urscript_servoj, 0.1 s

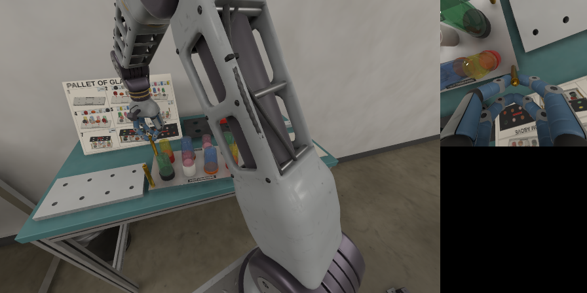R joints -11 29 92 0 59 -45, 870 111 107, 0 0 -100, 56 83 0, 7, tips 18 -9 145, 18 14 146, -18 4 145, -18 -5 145. Torso joints 369. Base. Camera 300 146 467, 66 -39 -63, -51 -86 0
servoj([-0.1903, 0.5060, 1.6043, 0.0036, 1.0301, -0.7929])
rq_move(242)
set_thumb([0.018, -0.009, 0.145])
set_index([0.018, 0.014, 0.146])
set_middle([-0.018, 0.004, 0.145])
set_ring([-0.018, -0.005, 0.145])
set_torso([0.369])
set_base([0.000, 0.000, 0.0000])

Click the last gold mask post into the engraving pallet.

servoj([-0.1894, 0.5153, 1.6160, 0.0010, 1.0114, -0.7922])
rq_move(255)
set_thumb([0.018, 0.021, 0.126])
set_index([0.018, -0.031, 0.114])
set_middle([-0.018, -0.035, 0.113])
set_ring([-0.018, 0.035, 0.113])
